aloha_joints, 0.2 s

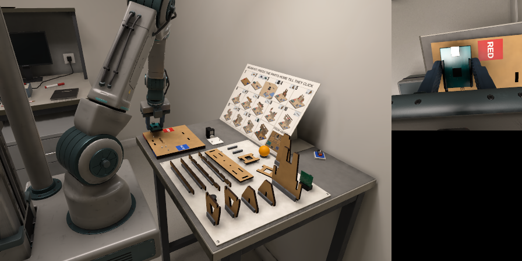R joints -23 32 37 118 -20 21 -18, 326 421 924, 0 32 -95, 100 -2 0, 47. Torso joints 528. Base. Camera 63 -554 1370, 38 82 -43, 90 -43 -1
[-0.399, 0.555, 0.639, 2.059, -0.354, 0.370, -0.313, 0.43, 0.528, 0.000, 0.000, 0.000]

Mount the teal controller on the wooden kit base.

[-0.423, 0.577, 0.616, 2.062, -0.371, 0.339, -0.307, 0.34, 0.528, 0.000, 0.000, 0.000]
